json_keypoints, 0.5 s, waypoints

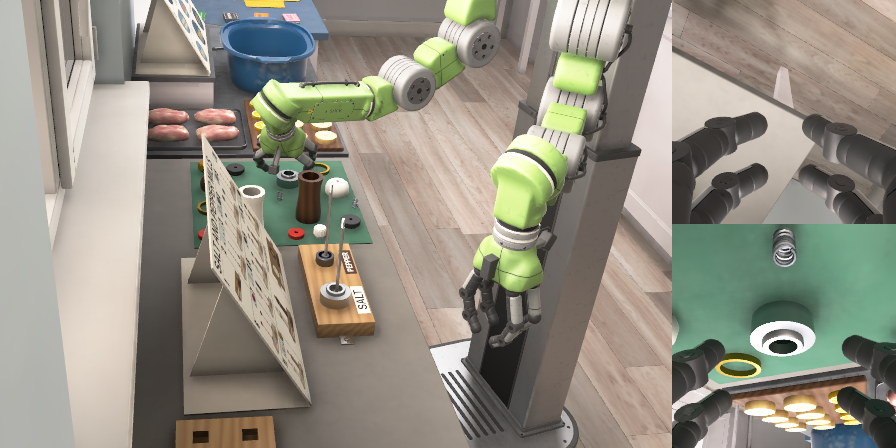R 428 -261 67, -31 -52 -80, 86 -51 1, 72, tips 18 -44 147, 18 44 147, -18 43 147, -18 -43 146. L 384 502 177, 0 0 -100, -26 97 0, 21, tips 18 18 147, 18 -18 147, -18 -18 146, -18 18 147. Base. Camera 994 1253 887, -36 -78 -51, -92 37 8
{"right": {"points": [465.2, -198.6, 162.6, 389.1, -237.4, 66.7, 467.6, -284.6, 67.2], "thumb": [18.1, -43.7, 146.7], "index": [18.4, 43.9, 146.6], "middle": [-18.4, 42.9, 146.5], "ring": [-18.4, -43.2, 146.5]}, "left": {"points": [384.4, 501.9, 297.2, 378.4, 521.7, 177.3, 389.1, 482.3, 177.2], "thumb": [18.3, 18.5, 146.6], "index": [18.4, -18.4, 146.9], "middle": [-18.4, -17.9, 146.4], "ring": [-18.4, 18.1, 146.6]}, "base": [0.0, 0.0, 0.000]}

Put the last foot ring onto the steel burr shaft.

{"right": {"points": [447.4, -229.5, 129.5, 370.8, -267.6, 33.7, 449.2, -314.9, 33.6], "thumb": [18.1, -44.2, 146.7], "index": [18.4, 44.2, 146.6], "middle": [-18.4, 43.2, 146.6], "ring": [-18.4, -43.6, 146.5]}, "left": {"points": [384.2, 501.5, 297.4, 378.2, 521.5, 177.5, 389.0, 481.7, 177.4], "thumb": [18.3, 18.3, 146.6], "index": [18.4, -18.8, 146.2], "middle": [-18.4, -17.3, 146.4], "ring": [-18.4, 17.9, 146.6]}, "base": [0.0, -0.1, 0.000]}
